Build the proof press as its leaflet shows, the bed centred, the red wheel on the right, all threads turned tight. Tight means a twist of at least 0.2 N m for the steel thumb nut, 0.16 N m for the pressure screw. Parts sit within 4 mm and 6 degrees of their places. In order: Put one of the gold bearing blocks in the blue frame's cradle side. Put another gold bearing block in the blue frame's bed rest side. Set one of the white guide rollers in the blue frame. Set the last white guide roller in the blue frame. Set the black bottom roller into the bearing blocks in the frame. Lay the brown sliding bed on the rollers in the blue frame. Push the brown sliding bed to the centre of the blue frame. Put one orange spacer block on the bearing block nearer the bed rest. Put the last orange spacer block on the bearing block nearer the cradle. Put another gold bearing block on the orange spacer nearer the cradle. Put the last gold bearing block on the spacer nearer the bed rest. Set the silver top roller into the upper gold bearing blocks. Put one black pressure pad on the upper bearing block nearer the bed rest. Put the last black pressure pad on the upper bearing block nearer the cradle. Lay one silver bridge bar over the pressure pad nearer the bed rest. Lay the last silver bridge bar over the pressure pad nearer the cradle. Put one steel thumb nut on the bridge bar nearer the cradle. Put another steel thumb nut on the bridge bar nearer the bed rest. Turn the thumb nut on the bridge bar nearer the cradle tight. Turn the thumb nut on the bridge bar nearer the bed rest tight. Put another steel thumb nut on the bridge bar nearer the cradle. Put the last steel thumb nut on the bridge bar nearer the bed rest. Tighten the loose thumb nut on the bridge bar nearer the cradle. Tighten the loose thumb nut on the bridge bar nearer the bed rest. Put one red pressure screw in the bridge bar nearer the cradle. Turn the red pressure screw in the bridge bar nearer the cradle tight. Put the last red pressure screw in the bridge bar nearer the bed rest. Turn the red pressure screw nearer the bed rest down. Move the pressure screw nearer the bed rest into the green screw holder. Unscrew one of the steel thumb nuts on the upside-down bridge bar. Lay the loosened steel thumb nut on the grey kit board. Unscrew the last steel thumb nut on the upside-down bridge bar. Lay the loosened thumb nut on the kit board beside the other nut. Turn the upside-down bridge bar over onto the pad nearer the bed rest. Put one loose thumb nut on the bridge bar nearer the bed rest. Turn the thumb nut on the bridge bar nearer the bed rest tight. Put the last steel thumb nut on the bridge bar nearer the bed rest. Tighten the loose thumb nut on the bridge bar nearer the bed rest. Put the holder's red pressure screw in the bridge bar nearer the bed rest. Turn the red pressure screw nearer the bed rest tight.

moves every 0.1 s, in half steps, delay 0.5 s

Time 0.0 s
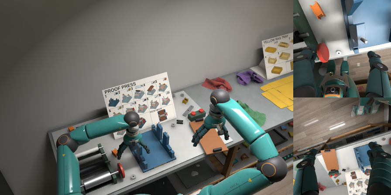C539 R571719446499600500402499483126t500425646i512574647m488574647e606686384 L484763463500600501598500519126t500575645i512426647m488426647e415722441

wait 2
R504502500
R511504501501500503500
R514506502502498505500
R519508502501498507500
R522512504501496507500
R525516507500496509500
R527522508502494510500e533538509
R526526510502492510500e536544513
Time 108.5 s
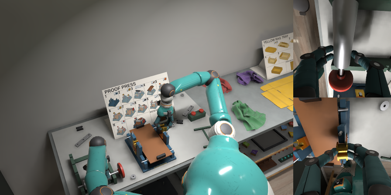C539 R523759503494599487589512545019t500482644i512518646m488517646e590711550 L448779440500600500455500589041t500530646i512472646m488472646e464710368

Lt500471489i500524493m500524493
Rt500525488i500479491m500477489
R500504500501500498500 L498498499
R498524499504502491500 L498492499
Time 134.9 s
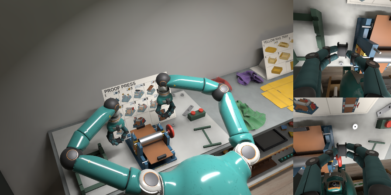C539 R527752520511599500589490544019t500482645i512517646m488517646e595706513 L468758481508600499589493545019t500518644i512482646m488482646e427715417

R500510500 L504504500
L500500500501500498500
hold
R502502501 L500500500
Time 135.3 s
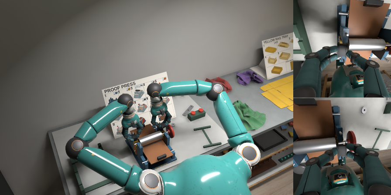C539 R522754503520598501588482545019t500482645i512517646m488517646e585700506 L486754482514599499589488545019t500518644i512482646m488482646e431711427

R504506500499500502500 L502506496
R506512496498500504500 L502514492
R504512495t500527486m500479491 L501514494
R503510499 L501510498
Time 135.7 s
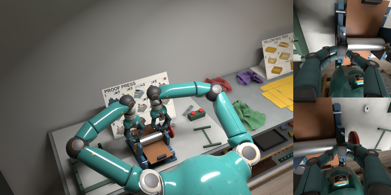C539 R522757502520598500588482544019t500482645i512517646m488517646e585702507 L487755483515599499588487545019t500518644i512482646m488482646e431711427

R503504504 L501506503
R504502506 L505502504502502501500
R503502504504500502500 L504502502504500502500
R504504502506500505500 L503504499506498505500
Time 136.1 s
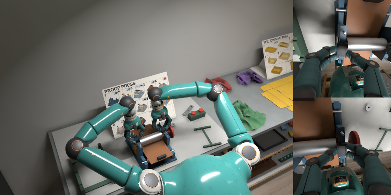C539 R523759502519598499588484545019t500482645i512517646m488517646e586702508 L487757482515599499588487545019t500518644i512482646m488482646e431712427

R504504500505500513500 L503504499504500515500
R505504498501498521500 L504502500500500522500
R504504500499498515500 L504502502499498515500
hold
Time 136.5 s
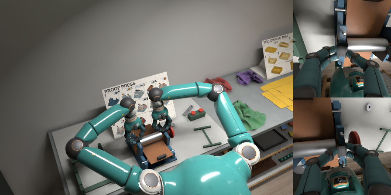C539 R523760502518598499588484545019t500482645i512517646m488517646e587703509 L488758482515599500589487544019t500518644i512482646m488482646e431712427

L500500500500500500500
hold
hold
hold
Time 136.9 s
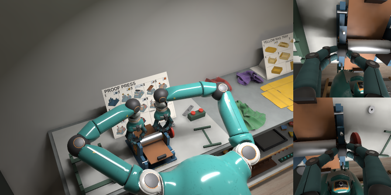C539 R523760502507600502589493545019t500482645i512518646m488517646e592702510 L488759482504600502589496545019t500518644i512482646m488482646e432711430

R502504501498500504500t500514495i500489496m500489496 L500500500497498507500t500487495i500511496m500511496
R502506501494500508500t500499500i500499500m500499500 L503500499494498513500t500499500i500501500m500501500
Rt500498500i500501500m500501500 Lt500501500i500499500m500499500
Rt500497500i500502500m500502500 Lt500503500i500497500m500498500
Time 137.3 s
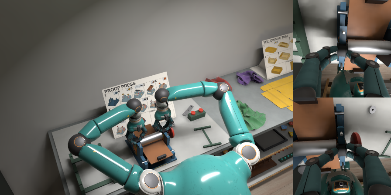C539 R523760502506600502589494545019t500482645i512518646m488518646e594703511 L488759482503600502589496545019t500518644i512482646m488482646e433711431

Rt500497500i500503500m500503500 Lm500498500
hold
Rt500496501 Lt500502500
Rt500495501m500502499 L499502502i500499500m500499500
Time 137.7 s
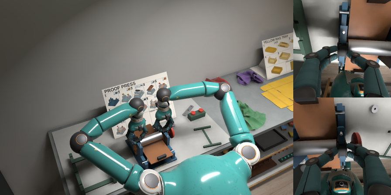C539 R524760502502600499589498545021t500481645i512519646m488519646e596703512 L489759482498600499589502546021t500519645i512481646m488481646e434710433

R502496501 L497496501499502502500m500499500
R504466506500508500500t500495502m500503500 L489466504498512499500i500499500m500499500
R512436517502518501500t500495501i500503500m500505501 L473440510498524499500t500503501i500497500m500497500
R531442548502530501500t500497500i500503500e535472492 L436458523500538500500t500504501i500496500m500497500e492498479
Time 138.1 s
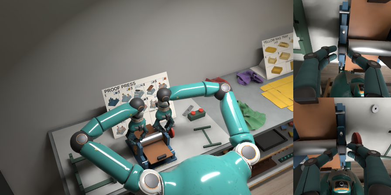C539 R523760502502600499589498545024t500480644i512521646m488521646e596704512 L488759482498600499589502546025t500521644i512479646m488479646e434710434

R553470580502540501500i500503500 L404494534501546498500m500497500e481518471
R562500598500540500500i500502500 L390524541498546499500m500498500e478528472
R562520602500536500500 L388538540500542500500
R563526601502534501500 L391542539500540500500t500501500
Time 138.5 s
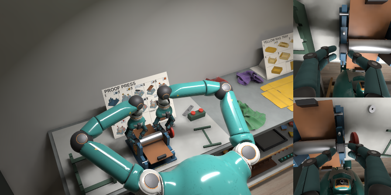C539 R524755503502600499591498541030t500475645i512522646m488523645e597703511 L487754483498600499592503540027t500523644i512478646m488478646e434709434

R562528598502534501500i500501500 L392542537500540500500
R562530598502534501500 L391544539502540501500
R562530598502532501500e531520508 L391544539502540501500
R562528598500532500500e523520507 L393544540502540501500
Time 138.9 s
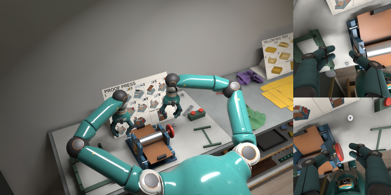C539 R536751521502600499599498514035t500473645i512525646m488526646e607700512 L466754490498600499600502509034t500526645i512474646m488475646e431712428

R562528598500532500500e514524509 L393544540502538501500
R562536598502534501500e506526512 L391546539500538500500
R558540596502536501500e499530511 L398544538500538500500
R554556587502538501500e494534513 L425546529502528501500
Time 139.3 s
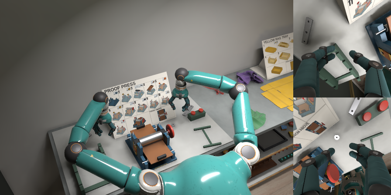C539 R550757543501600500599499488036t500473645i512526646m488526646e617706515 L441764498499600499598501479035t500527645i512474646m488474646e428718427

R544570571502536501500 L457544517502518501500
R527570541502526501500 L481526508
R509560513502512501500 L496508505
R502534501500504500500
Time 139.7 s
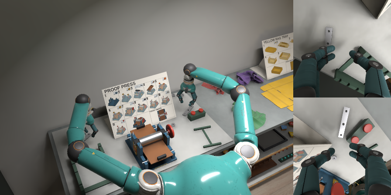C539 R564765565500600500593499463036t500473645i512526646m488526646e620711517 L417773506500600499588500452035t500527645i512474646m488474646e429724433

R500510500500502500500
R498500499
hold
R500504500 L501502503
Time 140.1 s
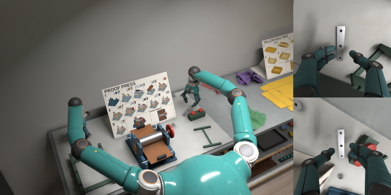C539 R572780578500600500582500443036t500473645i512526646m488526646e620721520 L408781509500600499582500442035t500527645i512474646m488474646e431728439

R498522504 L498518508
R498540508 L496538514
R499546506 L496544509
R499540502 L498538504
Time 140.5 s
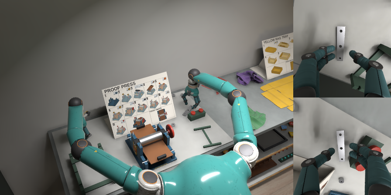C539 R572782578500600500581500442036t500473645i512526646m488526646e620722520 L408781509499600500582500442035t500527645i512474646m488474646e431728439

R500520500 L500520500
R500508500
Ri500501501m500501501 Li500500501
Rt500503500i500497501m500498501 Lt500497501i500503501m500503501
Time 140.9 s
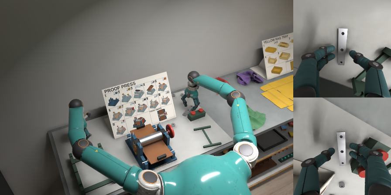C539 R572788579500600500581500442036t500473645i512526646m488526646e619724521 L408786511499600500582500442035t500527645i512474646m488474646e431730440

Rt500511501i500490501m500490501 Lt500489501i500511501m500511501
Ri500489501m500489501 Li500512500m500512500
Rt500505500i500495500m500495500 Lt500494498i500505498m500505498
Rt500509496i500491497m500491497 L496512503500500500500t500482493i500512495m500512495
Rt500518490i500484493m500484493 Lt500472487i500518492m500518492
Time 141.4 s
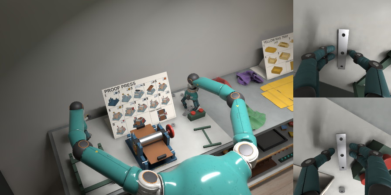C539 R572791579500600500581500442035t500473645i512525646m488525646e619726521 L408789511499600500582501442035t500526645i512474646m488474646e431732441

Rt500524487i500478491m500479491 Lt500470486i500520492m500520492
Lt500472486
Rt500523488i500477491m500479491
hold
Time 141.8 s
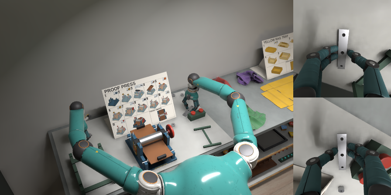C539 R573790578500600500581500442023t500481646i512521648m488521648e619726521 L409788511500600500582500442022t500522646i512483647m488483647e431732441

hold
Rm500479492
hold
hold
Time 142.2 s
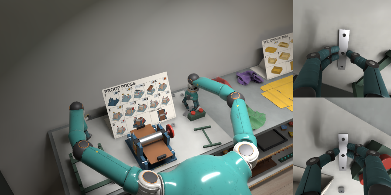C539 R572791578500600500581500442016t500485643i512519646m488518646e619726521 L409789511500600500582500442016t500518645i512485645m488485645e431732441

R494472499500494500500 L499474502501494503500
R490436493500488500500t500521489i500478492 L507440499501486503500t500474488i500517493m500517493
R480412473501478503500t500520490i500480492m500481492 L536418488500474500500t500477489i500516493m500517493
R469410448499470502500t500519491i500481493m500482493 L566418473500462500500t500479491i500515494m500515494
R459420432500466500500t500518492i500482494m500483494 L586434468500460500500t500481492i500514495m500514495e490460455
R448436422500468500500t500517492i500483494m500484494 L594450465501462498500t500482493i500513495m500513495
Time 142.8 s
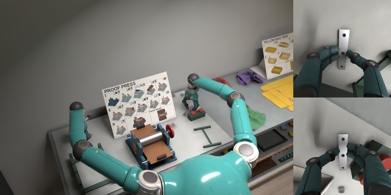C539 R572791578500600500582500442016t500485643i512519646m488518646e619726521 L408789511500600500582500443016t500518644i512485645m488485645e431732441

R444448416498470499500t500517492i500484494m500485494e495462487 L599460465501464498500t500483493i500512495
R442454413498470499500t500516493i500485495m500486495e489464486 L601464464498464499500t500484493m500512495
R442454413500470500500t500515494i500486495m500487495 L601464464498464499500t500484494i500511496m500511496
R442456413500470500500t500514494i500487495 L601464464499464497500t500485494
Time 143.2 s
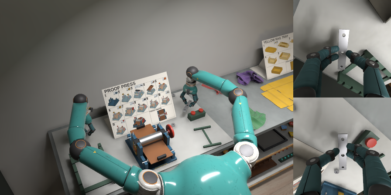C539 R565771569500600500592500461016t500485644i512518646m488517646e620716518 L421771507499600500594501466016t500518645i512485645m488485645e429723433

R442454413498470499500t500514494i500488496m500488496 L601462464501464498500i500510496m500510496
R442456413498470499500t500513494m500489496 L601464464501464498500t500486494e510474502
R442456413500472500500 L603464465499464497500t500486495e514470509
R442456413499472502500t500513495 L603464465498464499500e516470517
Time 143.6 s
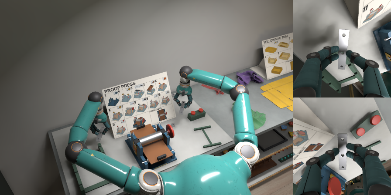C539 R554761552500600500598500481016t500484644i512518646m488517646e619710516 L440764500499600500599501489016t500518645i512485646m488484646e428719428

R442458413497470501500i500489497 L600464466498464499500e520472523
R442466413498466499500m500490496 L593470467499466497500e522472524
R443494415500462500500 L570490473499474497500
R449520425500460500500t500512495i500490497 L543508485500484500500t500487495i500509497m500509497
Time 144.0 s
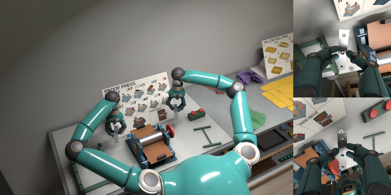C539 R541751533500600500600500504017t500484644i512518646m488517646e613704514 L463756492499600501599501516017t500518645i512485646m488484646e430715427

R470542457498472499500 L520512494498492499500
R490546489497488501500t500511495i500491497m500492497 Li500508497
R500532500499496502500 Lt500488495
hold
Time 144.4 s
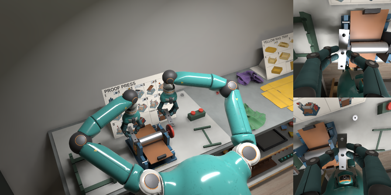C539 R528743513500600500596500528017t500484645i512518646m488517646e602698510 L484749485499600501591500541017t500518645i512485646m488484646e434708431

hold
L498500499
Rt500506498i500494498m500494498
Rt500490505i500506503m500506503
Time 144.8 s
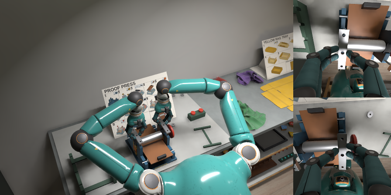C539 R522752505500600499590500545017t500483645i512518646m488517646e596701510 L488751483500600500589500545017t500518645i512484646m488484646e435707433

R499502502
hold
R500502500
hold
